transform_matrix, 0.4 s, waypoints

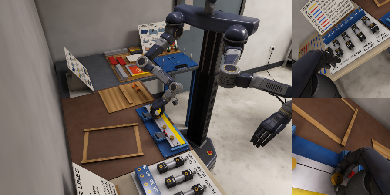R 428 -44 57, 0 0 -100, 78 -63 0, 15, tips 12 32 124, 25 64 126, 6 60 124, -10 43 56, -22 42 51. L 401 560 274, 0 0 -100, -92 38 0, 96, tips 15 12 123, 21 -106 124, 4 -106 125, -13 -107 122, -28 -104 102. Base. Camera 1257 632 1014, -58 -55 -60, -68 73 -1
right matrix: 0.630 0.776 -0.004 0.428 0.776 -0.630 -0.004 -0.044 -0.006 -0.001 -1.000 0.057; gripper: 0.015; thumb: 0.012 0.032 0.124; index: 0.025 0.064 0.126; middle: 0.006 0.060 0.124; ring: -0.010 0.043 0.056; little: -0.022 0.042 0.051
left matrix: -0.384 -0.923 -0.003 0.401 -0.923 0.384 -0.003 0.560 0.004 0.002 -1.000 0.274; gripper: 0.096; thumb: 0.015 0.012 0.123; index: 0.021 -0.106 0.124; middle: 0.004 -0.106 0.125; ring: -0.013 -0.107 0.122; little: -0.028 -0.104 0.102
base: 0.000 0.000 0.000

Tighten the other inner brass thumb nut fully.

right matrix: 0.630 0.777 -0.004 0.429 0.777 -0.630 0.001 -0.042 -0.002 -0.003 -1.000 0.057; gripper: 0.033; thumb: 0.015 0.020 0.124; index: 0.023 0.075 0.125; middle: 0.007 0.073 0.125; ring: -0.010 0.042 0.058; little: -0.021 0.040 0.053
left matrix: -0.384 -0.923 -0.003 0.401 -0.923 0.384 -0.002 0.560 0.003 0.002 -1.000 0.274
